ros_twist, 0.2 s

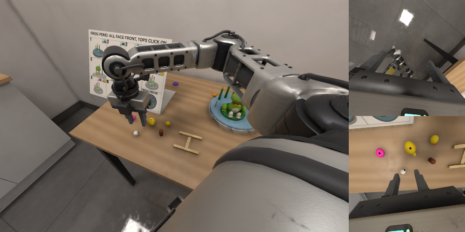R 408 -134 70, 0 -1 -100, -79 -61 1, 39. L 380 310 133, 0 0 -100, 70 -71 0, 110. Base. Head -40 47. Camera 102 -51 403, 53 -44 -73, -64 -77 0

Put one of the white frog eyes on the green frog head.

right_twist: {linear: {x: 0.028, y: 0.059, z: -0.033}, angular: {x: 0.02, y: -0.01, z: 0.25}}
right_gripper: {position: 0.039}
left_twist: {linear: {x: 0.000, y: 0.000, z: 0.000}, angular: {x: 0.00, y: 0.00, z: 0.00}}
left_gripper: {position: 0.110}
cmd_vel: {linear: {x: 0.000, y: 0.000}, angular: {z: 0.00}}
head: {pan: 0.00, tilt: 0.00}
